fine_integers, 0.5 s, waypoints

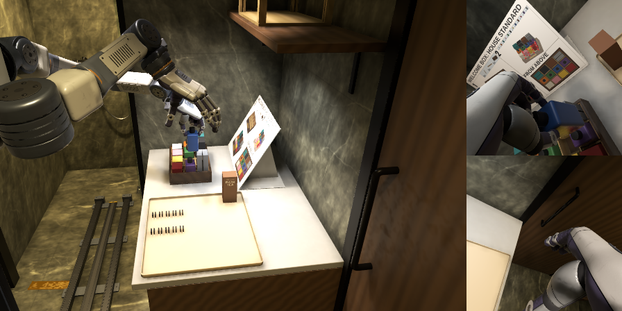R 587 91 446, 0 0 -100, 100 0 0, 96, tips 15 -12 123, 21 106 124, 4 106 125, -13 107 122, -28 104 102. L 504 507 233, -8 19 -98, -97 -26 3, 23, tips 15 -20 124, 16 -71 125, 7 -45 63, -10 -42 56, -22 -42 51. Base. Camera 743 -685 772, -6 88 -47, 100 8 1
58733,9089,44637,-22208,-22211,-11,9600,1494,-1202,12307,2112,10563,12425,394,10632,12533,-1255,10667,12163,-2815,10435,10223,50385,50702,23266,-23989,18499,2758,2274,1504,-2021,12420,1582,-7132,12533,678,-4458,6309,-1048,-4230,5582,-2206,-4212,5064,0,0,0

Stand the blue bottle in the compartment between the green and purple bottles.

58706,9073,44665,-22213,-22216,-6,9600,1492,-1200,12307,2112,10562,12425,393,10631,12533,-1256,10666,12164,-2815,10434,10224,46884,59397,20917,-23920,18583,2771,763,1706,-4150,11925,1776,-5082,11982,678,-4460,6300,-1069,-4251,5564,-2149,-4172,5096,0,2,0
